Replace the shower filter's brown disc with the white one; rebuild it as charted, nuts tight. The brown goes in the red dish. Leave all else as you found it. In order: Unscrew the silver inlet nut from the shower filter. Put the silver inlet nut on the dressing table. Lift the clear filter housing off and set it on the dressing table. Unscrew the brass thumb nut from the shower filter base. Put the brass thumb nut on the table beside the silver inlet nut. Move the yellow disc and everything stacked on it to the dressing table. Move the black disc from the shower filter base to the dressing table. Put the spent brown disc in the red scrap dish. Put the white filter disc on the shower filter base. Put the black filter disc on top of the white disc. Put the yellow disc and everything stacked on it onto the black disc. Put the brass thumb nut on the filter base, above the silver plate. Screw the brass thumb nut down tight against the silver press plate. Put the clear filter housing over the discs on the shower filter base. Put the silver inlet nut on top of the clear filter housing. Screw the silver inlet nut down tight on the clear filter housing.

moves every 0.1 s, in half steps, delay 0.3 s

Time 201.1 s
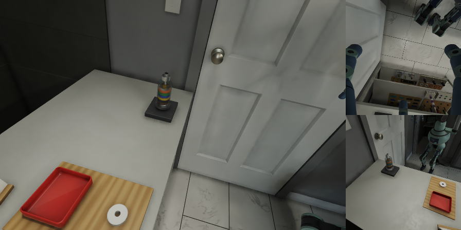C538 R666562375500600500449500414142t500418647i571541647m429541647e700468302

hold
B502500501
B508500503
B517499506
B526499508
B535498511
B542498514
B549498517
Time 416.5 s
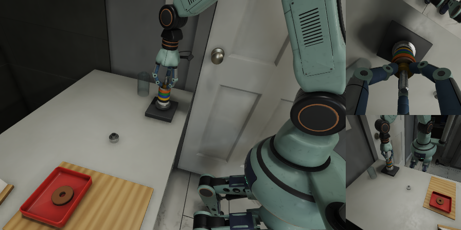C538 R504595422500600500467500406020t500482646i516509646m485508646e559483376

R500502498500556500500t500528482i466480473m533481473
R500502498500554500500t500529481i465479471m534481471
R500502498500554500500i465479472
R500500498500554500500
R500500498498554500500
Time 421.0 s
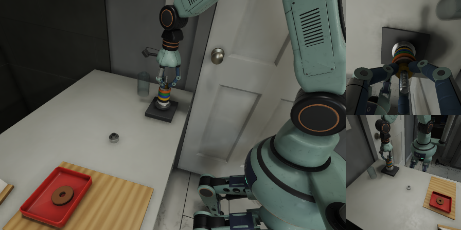C538 R504595421500600500560500580019t500483645i518508646m486509645e559483376

R498502502500520500500
R498502502500522500500
R499502504498534500500
R499502504498546500500
R500502502500554500500
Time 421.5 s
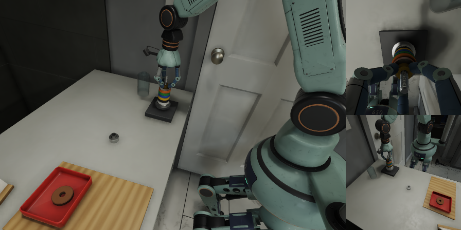C538 R504595421500600500572500569019t500483645i517509646m485508645e559483376

R500502502500556500500
R500502502498556500500
R500502502498552500500
R500502502500540500500
R500500500500490500500
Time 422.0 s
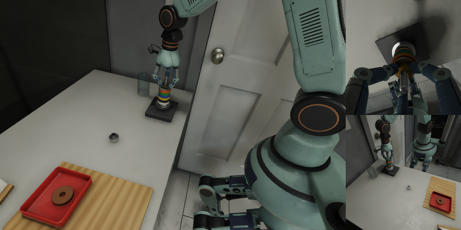C538 R504595421500600501594500535019t500483645i517509646m485507645e559483376

hold
hold
hold
hold
Rt501521488i471487482m524484482
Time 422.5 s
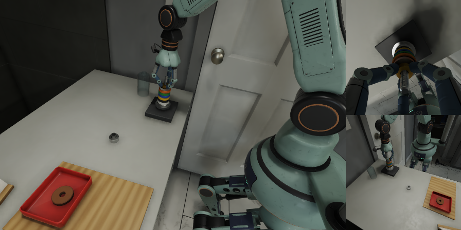C538 R504595421500600500598499521019t500483645i517509646m486508645e558483376

Rt500506497i490497496m508495496
Rt500499500i501500500m499500500
Rt500497500i502502500m497501500
Rt500495500i504503500m495503500
R500498502500502500500t500481500i515510500m482510500
R500486500t500473500i525516499m476514500
R500470500500498500500t500480501i520512500m481511501
R500446500500488500500i509506500m490506500
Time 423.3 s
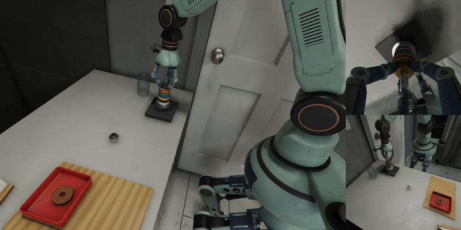C538 R504595421500600500598500521028t500478646i521511646m481510646e558483376

R497430504500476500500i501501500m497502500
R484428522500468500500i498499500
R470440544498464500500
R455466563498462500500
R445490574500460500500
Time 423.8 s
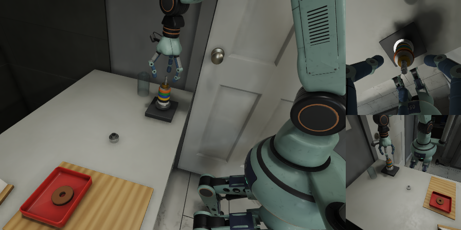C538 R503582422500600501595500532076t500454647i541523646m461523646e562480374

R440506579500460500500
R442514579500462502500
R444526576502462502500
R447538570502462502500
R458554556502462502500
